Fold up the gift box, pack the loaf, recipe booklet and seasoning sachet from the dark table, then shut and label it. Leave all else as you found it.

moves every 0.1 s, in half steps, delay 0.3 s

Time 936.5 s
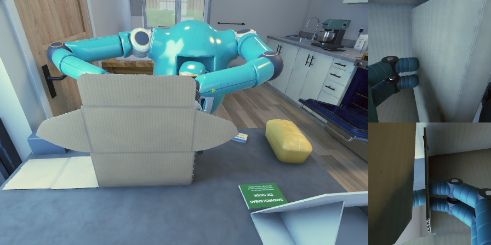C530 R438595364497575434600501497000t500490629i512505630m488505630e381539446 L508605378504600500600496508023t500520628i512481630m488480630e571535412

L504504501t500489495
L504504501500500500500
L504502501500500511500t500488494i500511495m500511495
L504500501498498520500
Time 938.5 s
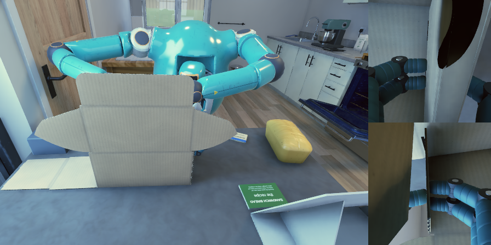C530 R438595364497575434600501496000t500490629i512506630m488505630e381540446 L508606378506600501599494508005t500512627i512490628m488490628e570536412

hold
Rt500509494i500494498m500492494 L498508501502498506500
R502496499t500502499i500498500m500498499 L498500501500498513500e522498501
Rt500499500i500501500m500501500 L498500501
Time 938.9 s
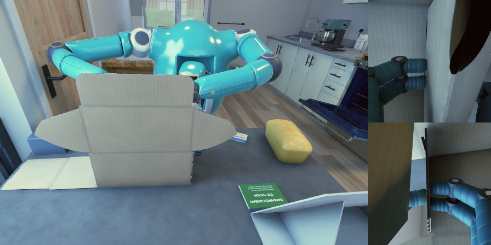C530 R438595364497575435600501496000t500490629i512506630m488505630e381540446 L508606378506600500599494508005t500512627i512490628m488490628e570536412

R501488502502498499500t500498500i500502500m500503500 L498500501
R495462515512496492500t500497499i500504499m500504499 Lt500489493i500510495m500510495
R490428525524494483500t500495500i500507500m500507500 L500502500500500500500
R492412531529492481500t500487499i500515499m500515500
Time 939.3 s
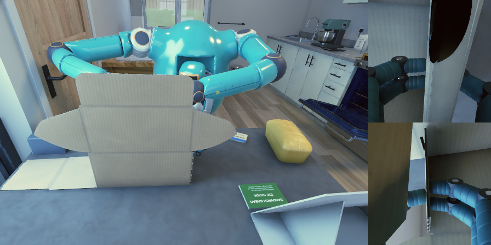C530 R438594364497576435600501497001t500489630i512507631m488506631e380539446 L508606378500600500600500509005t500512628i512490629m488490629e574536412

R490416531529496479500t500481501i500521500m500522501 L506502500
R479446524517516477500i500516500 L530502502
R466482518507538476500i500511500 L559502505
R462500518503550478500 L574502506
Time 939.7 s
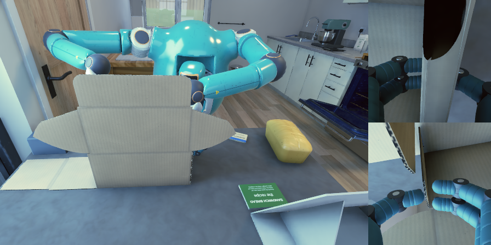C530 R437579370509585448600490500019t500480629i512517630m488516630e378522452 L508606378500600500600500509005t500512628i512490629m488490629e574536412

R459498517501552478500 L574502506
R455498518501550478500 L572502504
R454500519501550478500t500501499 L572502504
R454502519501552478500 L572502504e563490516
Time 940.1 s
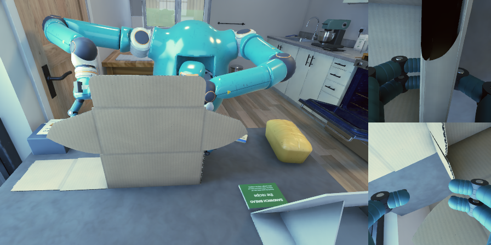C530 R429574374509586450592473472046t500467630i512531631m488531631e376513461 L520606379500600500600500509005t500512628i512490629m488490629e588535414

R452502519502552480500 L567504504
R452504521501550478500 L546512503500500506500
R450508520501550478500 L522522501499500515500
R452518519501550478500 L511532500500500517500
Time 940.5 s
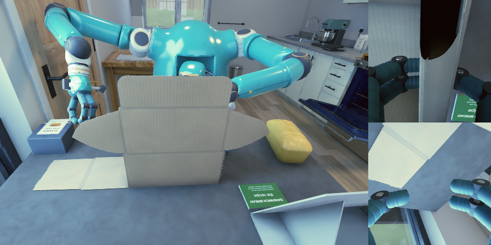C530 R419574378504585448569460440046t500468629i512531631m488531631e378503469 L535606381500600500600500509005t500511627i512490629m488490629e601534418

R455524516501550478500 L513538500500498517500
R459532510502550480500 L515538501500500519500
R464536506502552480500 L515528501500500519500
R470542504501552478500 L515526501500500519500t500490497m500511496
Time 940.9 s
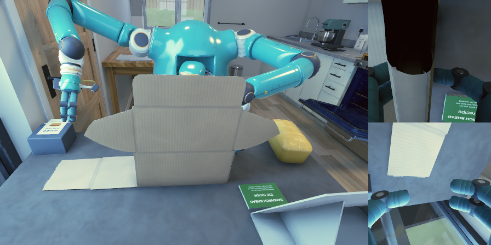C530 R408577382498585447535451420046t500468629i512531631m488531631e380496474 L539607381489599498599511508005t500511625i512489629m488489629e609537422

R473540503502548480500 L513526500502500518500
R484524502500528487500 L508526499502498512500
R496508499499510496500
L502524499502500499500
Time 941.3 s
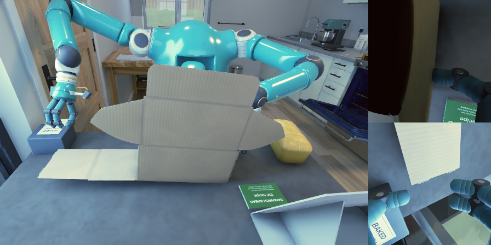C530 R400585384493586450495450414046t500468629i512531631m488531631e379499472 L541608381474597497596526508005t500510625i512488629m488488629e616540427

L502524499
hold
hold
R501498497
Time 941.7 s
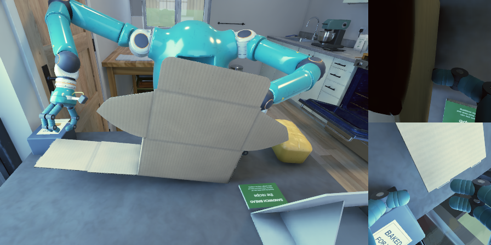C530 R399588385491586451485450415046t500468629i512531631m488531631e379499472 L541608381470595497595530508005t500510625i512488629m488488629e617541427

R501496497
hold
hold
hold
R497534492496500501500
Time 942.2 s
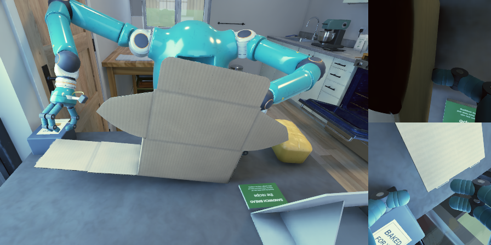C530 R399587385491586450486450415046t500468629i512531631m488531631e379498472 L541608381470595496595530508005t500510625i512488629m488488629e617541427

R496568489490500501500
R499582485488498502500
R500572477488498502500
R502544451488500502500
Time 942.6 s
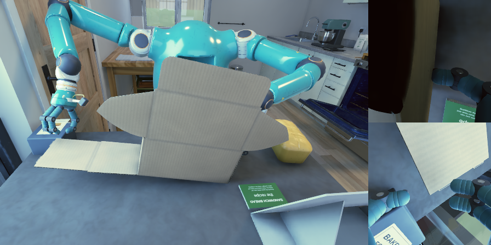C530 R398594384491585448486447417046t500468629i512531631m488531631e377503470 L541608381470595496595530508005t500510625i512488629m488488629e617541427

R508508432488500502500 L502524499503500497500
R517458452 L498524501504500482500
R524416483 L492522501505500466500
R535384498499502492500 L492522501505500460500
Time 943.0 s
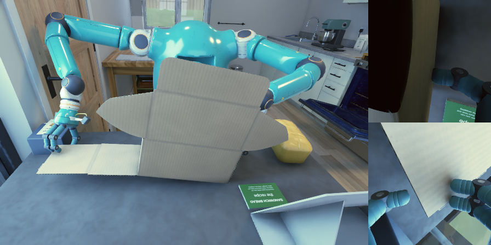C530 R399603374490579440487439422046t500468629i512531631m488531631e375517464 L541608381471596497595529508005t500510625i512488629m488488629e617541427

R550374504498504482500 L494522502506500462500
R568370506496502476500 L501522502503498473500
R587374505496496472500
R606388507499492466500
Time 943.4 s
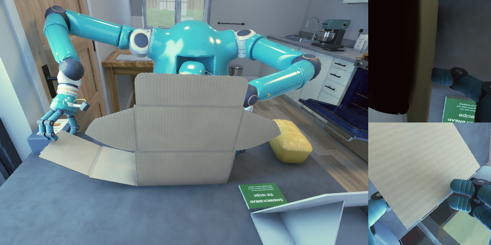C530 R407581373494579439482439423046t500468629i512531631m488531631e377505468 L539608381495600499600505508005t500510626i512488629m488488629e605536420

R623408505504486463500
R635436503513478459500
R640464501520466461500
R635516499519446470500e494594405
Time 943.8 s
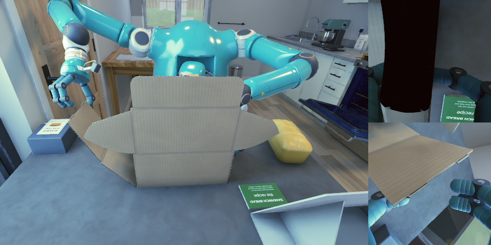C530 R430556375516577438472444422046t500468629i512531631m488531631e379498472 L539608381497600499600504509005t500509627i512488630m488487630e604536419

R619564496510430481500e509602399
R574576493490424497500
R526566491468426505500t500499501
R507554489450426509500
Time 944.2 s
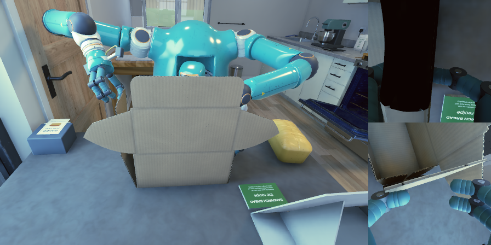C530 R459558377552577462495459409046t500468629i512531631m488531631e378518453 L539608381496600499600504509005t500509627i512488630m488487630e604536419

R509546488440422511500
R518544485443416514500
R525544487454408519500t500501499
R529546486469400526500e556558412
